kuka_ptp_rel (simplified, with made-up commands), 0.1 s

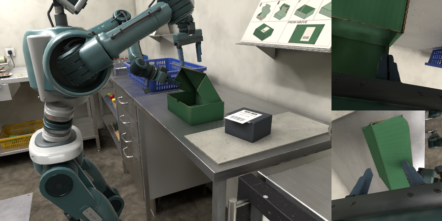R joints 118 11 -104 76 -68 86 -27, 507 -10 245, 13 0 -99, -99 2 -13, 68. L joints 116 24 -135 129 -155 76 128, 495 111 126, 88 -1 -47, 2 100 1, 2. Torso joints 428. Base. Camera 3 -959 402, 35 88 -33, 92 -39 -4

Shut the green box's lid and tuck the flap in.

R: PTP_REL {A1 -0.79, A2 -0.16, A3 -0.92, A4 -0.35, A5 0.76, A6 -0.72, A7 -0.51}
R: GRIP(68.3)
L: GRIP(0.0)
